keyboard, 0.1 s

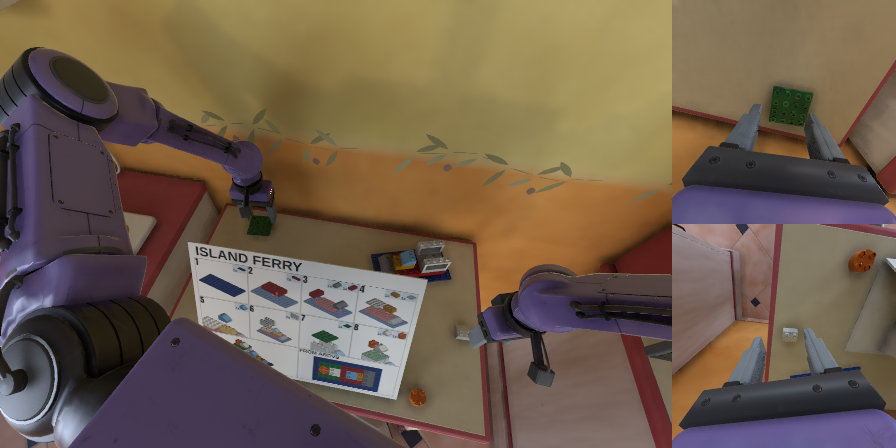R 302 625 163, 0 100 0, -99 0 -12, 55. L -205 684 499, 0 100 0, -99 1 10, 62. Base. Camera 738, 0 82 57, 100 0 0

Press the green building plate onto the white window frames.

L> a1 f5
